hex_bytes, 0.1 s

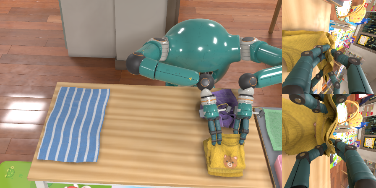R 316 1092 908, 18 70 -69, 0 -70 -71, 1, tips 0 -11 143, 12 5 147, -12 10 146. L 413 1086 907, -13 68 -73, 5 -73 -69, 1, tips 0 11 145, 12 -6 147, -12 -8 146. Base. Camera 1993, 1 68 73, 100 -2 0

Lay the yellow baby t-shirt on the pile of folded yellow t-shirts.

7F87C581582580C811FFF8008008008008008008008008008037BC80D8207FB7F3FFF800800800800800800800800800800800800
